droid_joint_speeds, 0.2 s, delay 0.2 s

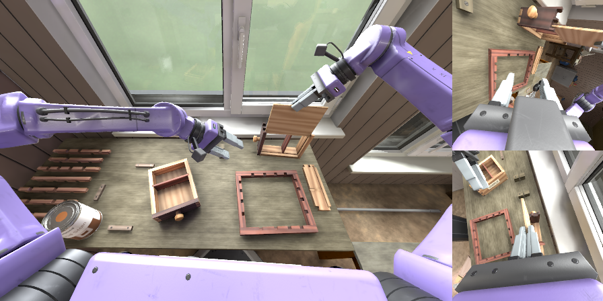R joints 114 52 82 81 101 101 -88, 558 -205 279, 2 57 -82, 100 -4 0, 5. L joints 135 45 51 125 -27 -30 57, 421 1 202, 10 -76 -64, 9 -64 77, 56. Torso joints 517. Base. Head 3 53. Camera 125 4 584, 61 3 -79, 6 -100 0

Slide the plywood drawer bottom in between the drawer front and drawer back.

[-0.10, 0.05, -0.01, 0.09, 0.01, -0.14, 0.03, 1.00, 0.00, 0.00, 0.00, 0.00, 0.00, 0.00, 0.00, 0.41, 0.000, 0.000, 0.000, 0.00, 0.00, 0.00]
